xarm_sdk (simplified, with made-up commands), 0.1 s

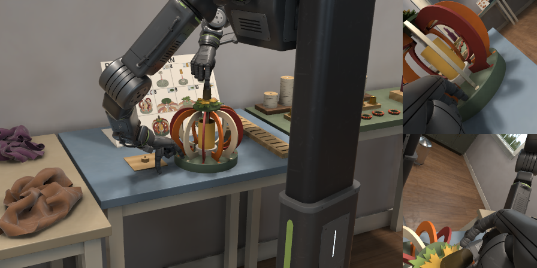R 352 -18 1051, -1 0 -100, -50 87 0, 13, tips 4 21 105, 21 56 105, 6 37 60, -8 35 53, -18 33 48. L 356 121 824, 0 -28 -96, 2 96 -28, 53, tips 13 4 104, 13 -87 104, 5 -36 62, -8 -33 56, -18 -33 50. Base. Camera -823 1020 1472, 71 -61 -35, -65 -76 1
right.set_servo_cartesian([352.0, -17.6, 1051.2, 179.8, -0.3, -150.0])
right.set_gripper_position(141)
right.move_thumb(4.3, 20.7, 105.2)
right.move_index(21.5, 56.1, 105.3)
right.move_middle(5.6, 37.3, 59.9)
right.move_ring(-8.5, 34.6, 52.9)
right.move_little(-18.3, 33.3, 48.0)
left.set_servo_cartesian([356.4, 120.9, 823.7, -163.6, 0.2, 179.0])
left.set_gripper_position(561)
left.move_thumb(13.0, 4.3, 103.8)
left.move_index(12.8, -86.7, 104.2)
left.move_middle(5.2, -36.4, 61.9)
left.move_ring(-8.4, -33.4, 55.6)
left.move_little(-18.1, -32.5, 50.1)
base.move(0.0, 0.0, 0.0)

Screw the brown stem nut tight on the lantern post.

right.set_servo_cartesian([352.8, -17.5, 1050.9, 179.8, -0.3, -150.0])
right.set_gripper_position(36)
right.move_thumb(0.4, 28.8, 104.7)
right.move_index(25.3, 48.5, 104.8)
right.move_middle(5.6, 37.3, 59.7)
right.move_ring(-8.5, 34.5, 52.6)
right.move_little(-17.5, 33.4, 47.3)
left.set_servo_cartesian([355.5, 122.1, 816.6, -165.1, 0.1, 178.9])
left.set_gripper_position(403)
left.move_thumb(12.9, 5.9, 104.3)
left.move_index(14.6, -71.6, 107.2)
left.move_middle(5.2, -37.0, 61.5)
left.move_ring(-8.4, -33.4, 55.7)
left.move_little(-17.9, -32.6, 50.1)
